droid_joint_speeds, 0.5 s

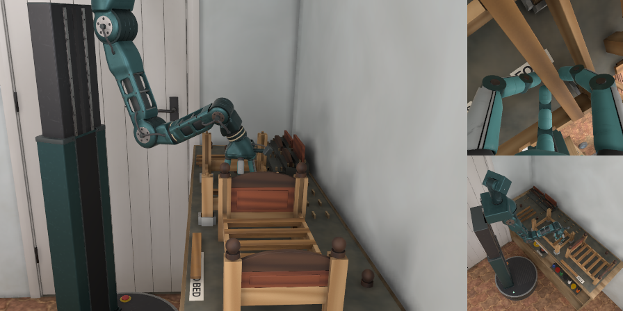R joints 6 14 104 21 -91 124, 501 -38 91, 7 -24 -97, -64 -76 14, 21, tips 0 -15 149, 25 15 153, -11 6 150. Torso joints 770. Base. Camera 863 -1206 580, -30 91 -30, 95 32 2

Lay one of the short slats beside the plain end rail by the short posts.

[0.00, 0.00, 0.01, 0.00, 0.00, 0.00, 0.65, 0.000, -0.039, 0.008, 0.034, 0.020, 0.009, -0.054, 0.032, 0.012, 0.000, 0.000, 0.000, 0.000]
